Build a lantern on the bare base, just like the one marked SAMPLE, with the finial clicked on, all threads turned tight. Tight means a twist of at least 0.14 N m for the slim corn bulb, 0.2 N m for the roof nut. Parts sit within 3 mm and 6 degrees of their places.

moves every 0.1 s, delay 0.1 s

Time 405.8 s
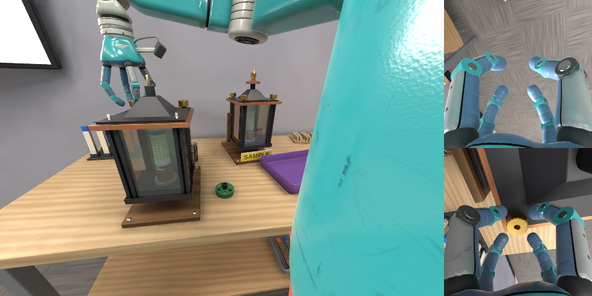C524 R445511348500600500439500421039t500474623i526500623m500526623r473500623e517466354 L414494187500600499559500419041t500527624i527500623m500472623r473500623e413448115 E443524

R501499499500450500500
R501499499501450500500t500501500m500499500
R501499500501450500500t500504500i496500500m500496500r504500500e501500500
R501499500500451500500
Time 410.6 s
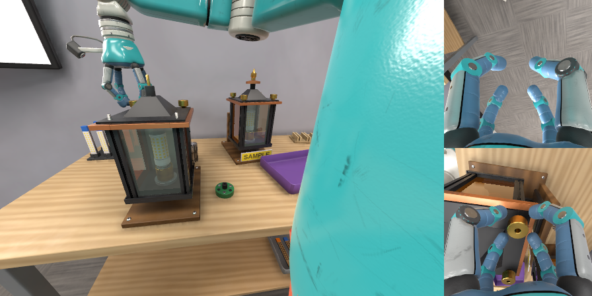C524 R445512348500600500523500597039t500474623i526500623m500526623r473500623e517465354 L414494187500600499559500419041t500527624i527500623m500472623r473500623e413448115 E443524

R501497499500450500500
R501498500501449500500
R501499500500450500500
R500498499500450500500
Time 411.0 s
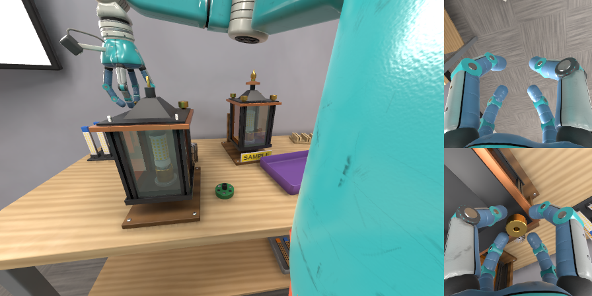C524 R445512348500600500449500586039t500474623i526500623m500526623r474500623e517466354 L414495187500600499559499419041t500527624i527500623m500472623r473500623e413448115 E443524

R500498499500451500500e501499500
R501499499500450500500 Le499504500
R501499500500450500500e501500500
R501499500500450500500
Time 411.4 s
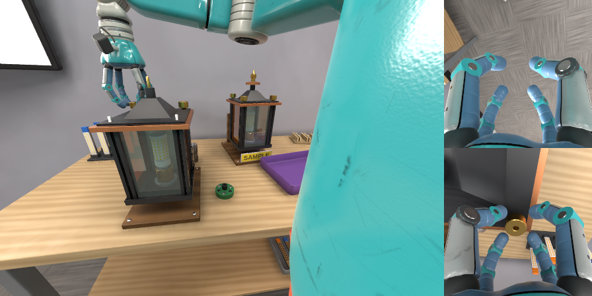C524 R445512348500600500406500535039t500474623i526500623m500526623r474500623e517466354 L414494187500600499559499419041t500527624i527500623m500472623r473500623e413449115 E443524

R500497500501450500500
R501499499501450500500
R501498499500450500500
R501499500500450500500
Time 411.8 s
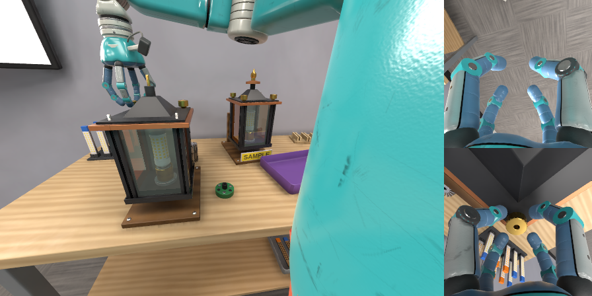C524 R445511348500600500408500460039t500474623i526500623m500526623r474500623e517466354 L414494187500600499559500419041t500527624i527500623m500472623r473500623e413449115 E443524

R500499500500450500500e501500500
R500499499500450500500
R500498499501450500500
R501499500501450500500
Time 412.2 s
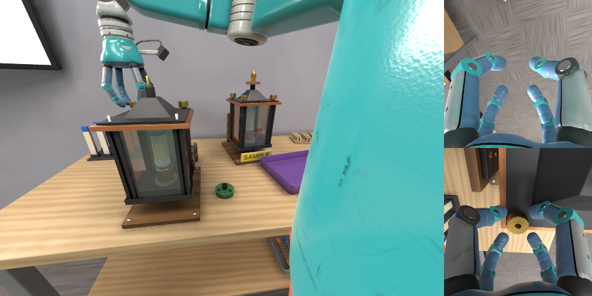C524 R445512348500600500470500405039t500474623i526500623m500526623r474500623e517467354 L414495187500600499559500419041t500527624i527500623m500472623r473500623e413449115 E443524

R501499500500450500500t500503501i496500500m500496500r505500500
R501499499500450500500t500504501i495500500m500495500e501499500
R501499499500450500500t500504500i495500500m500495500r505500500
R501499500500451500500t500506500i495500500m500495500r506500500
